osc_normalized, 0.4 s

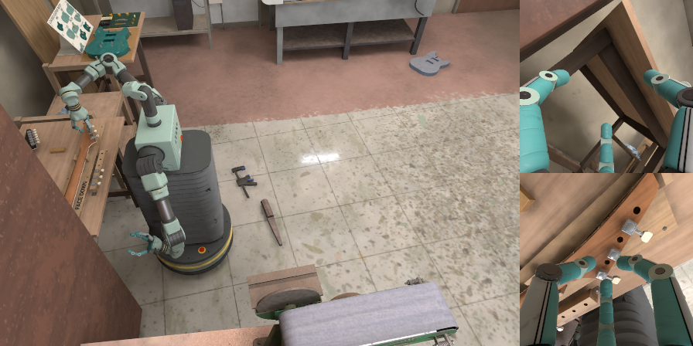R 473 -234 948, -1 -1 -100, -92 -38 1, 32, tips 0 -24 147, 21 12 147, -20 12 147. L 225 320 629, 82 -1 57, -57 -6 82, 104, tips 0 60 146, 52 -30 147, -52 -30 147. Base. Camera -398 1419 2339, -4 -66 -75, -100 9 -3

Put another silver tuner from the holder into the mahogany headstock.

[-0.187, 0.560, -0.023, -0.001, -0.012, -0.203, 0.55, 0.000, 0.000, 0.000, 0.000, 0.000, 0.000, 0.000, 0.000, 0.000, 0.000, 0.002, -0.001, 0.000, 0.000, 0.000, -0.47, 0.000, 0.000, 0.000, 0.000, 0.000, 0.000, 0.000, 0.000, 0.000, 0.000, 0.000, 0.000]
